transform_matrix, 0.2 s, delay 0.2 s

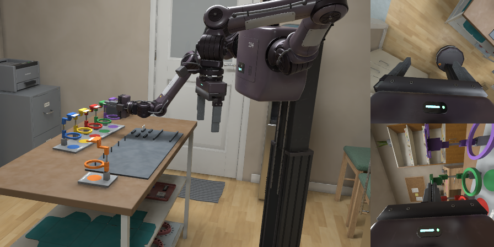R 592 -628 165, 80 -60 3, 2 -2 -100, 1. L 423 374 352, 0 0 -100, 0 -100 0, 110. Base. Camera 818 1394 661, -29 -91 -28, -96 29 5
right matrix: -0.602 0.022 0.799 0.592 -0.799 -0.016 -0.601 -0.628 0.000 -1.000 0.027 0.165; gripper: 0.001
left matrix: 1.000 0.000 -0.002 0.423 0.000 -1.000 0.000 0.374 -0.002 0.000 -1.000 0.352; gripper: 0.110
base: 0.000 0.000 0.000

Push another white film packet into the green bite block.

right matrix: -0.601 0.019 0.799 0.590 -0.799 -0.015 -0.601 -0.627 0.001 -1.000 0.024 0.165; gripper: 0.000
left matrix: 1.000 0.000 -0.001 0.423 0.000 -1.000 0.000 0.374 -0.001 0.000 -1.000 0.352
